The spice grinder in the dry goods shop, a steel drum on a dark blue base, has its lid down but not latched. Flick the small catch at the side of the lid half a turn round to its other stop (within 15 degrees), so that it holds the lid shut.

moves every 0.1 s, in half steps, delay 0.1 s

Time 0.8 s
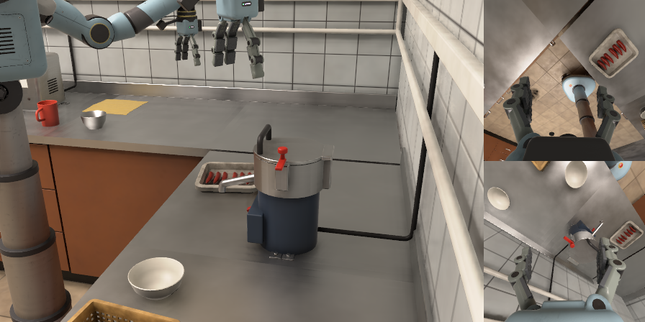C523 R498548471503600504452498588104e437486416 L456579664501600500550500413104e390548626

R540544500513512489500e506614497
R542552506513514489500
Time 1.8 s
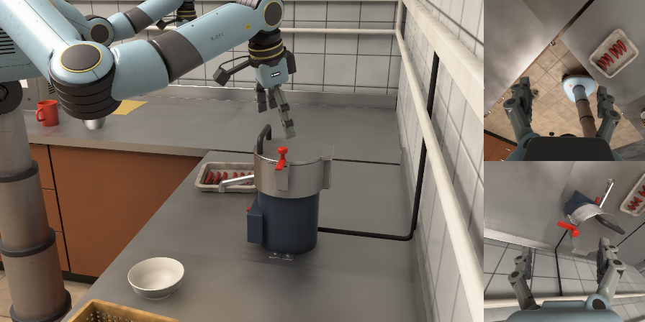C523 R517578483518596523474482595104e441543431 L456579664501600500550500413104e390548626

R505524535
R502514522502504498500
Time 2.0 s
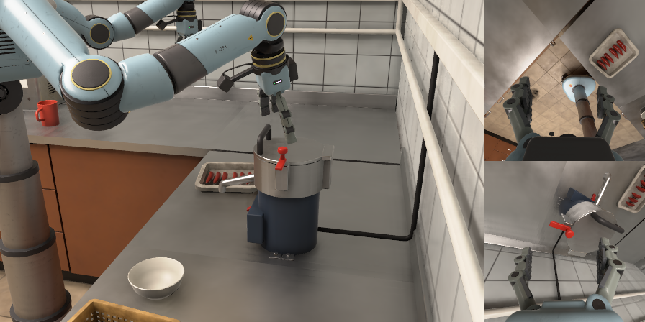C523 R518582488517595525476480595104e441549436 L456579664501600500550500413104e390548626

R501504512
R500500502500500500500
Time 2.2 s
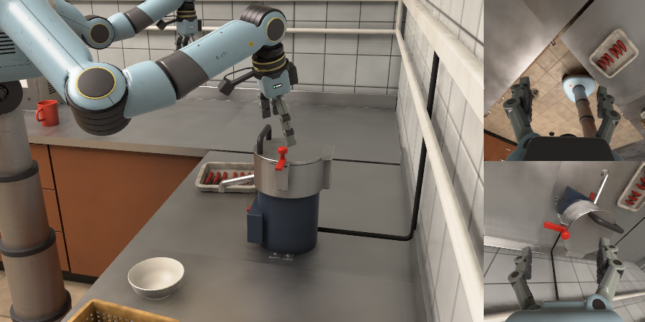C523 R519584491518595525477479595104e442552439 L456579664501600500550500413104e390548626

hold
hold
